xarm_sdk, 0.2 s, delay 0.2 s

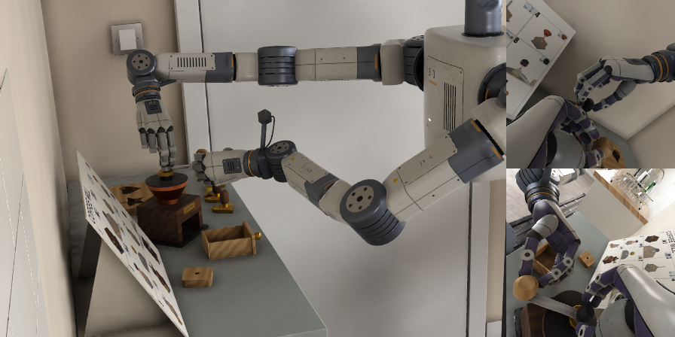R 659 -338 189, 0 0 -100, -9 100 0, 28, tips 15 25 124, 24 68 126, 6 68 125, -10 40 66, -21 39 60. L 568 -336 181, 24 -96 -17, -97 -24 0, 12, tips 15 -33 124, 21 -60 126, 4 -60 125, -12 -61 122, -27 -63 109. Camera 842 1465 747, -20 -93 -31, -97 23 -6
right.set_servo_cartesian([659.3, -338.1, 189.2, 179.7, 0.0, -175.0])
right.set_gripper_position(247)
right.move_thumb(14.6, 25.3, 124.2)
right.move_index(23.9, 68.3, 125.8)
right.move_middle(5.9, 68.1, 125.0)
right.move_ring(-10.0, 40.4, 65.9)
right.move_little(-21.5, 38.8, 59.7)
left.set_servo_cartesian([567.7, -336.0, 180.8, 179.3, -79.9, -75.4])
left.set_gripper_position(109)
left.move_thumb(14.9, -32.8, 124.3)
left.move_index(20.9, -60.1, 125.5)
left.move_middle(4.1, -60.0, 125.3)
left.move_ring(-12.5, -61.0, 121.8)
left.move_little(-27.5, -62.7, 109.1)

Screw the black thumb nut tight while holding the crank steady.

right.set_servo_cartesian([659.2, -338.3, 188.1, 179.8, 0.0, -175.6])
right.set_gripper_position(217)
right.move_thumb(14.7, 29.9, 124.2)
right.move_index(23.9, 64.8, 125.3)
right.move_middle(5.9, 63.6, 125.0)
right.move_ring(-10.1, 40.2, 65.1)
right.move_little(-21.2, 38.8, 59.8)
left.set_servo_cartesian([567.5, -336.3, 180.9, 179.4, -79.9, -75.4])
left.set_gripper_position(108)
left.move_thumb(15.1, -32.8, 124.3)
left.move_index(20.9, -60.7, 125.6)
left.move_middle(4.1, -59.6, 124.6)
left.move_little(-27.4, -62.7, 109.1)
